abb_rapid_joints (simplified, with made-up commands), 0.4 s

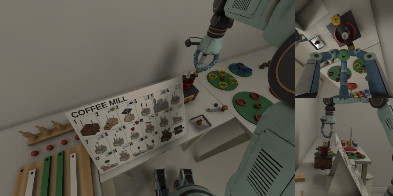R joints 6 13 75 1 82 31, 492 -47 224, 0 -1 -100, 81 -59 0, 27, tips 0 -22 146, 18 11 146, -19 11 146. Torso joints 195. Camera 52 209 557, 61 0 -79, -1 -100 0
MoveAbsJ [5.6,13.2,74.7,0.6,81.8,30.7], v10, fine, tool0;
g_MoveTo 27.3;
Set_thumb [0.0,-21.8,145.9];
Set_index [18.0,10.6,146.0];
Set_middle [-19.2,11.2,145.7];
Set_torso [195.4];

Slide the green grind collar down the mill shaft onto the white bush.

MoveAbsJ [0.8,14.1,73.9,0.0,81.7,36.1], v150, fine, tool0;
g_MoveTo 12.6;
Set_thumb [0.0,-11.9,141.7];
Set_index [6.0,1.6,140.0];
Set_middle [-6.3,3.7,139.7];
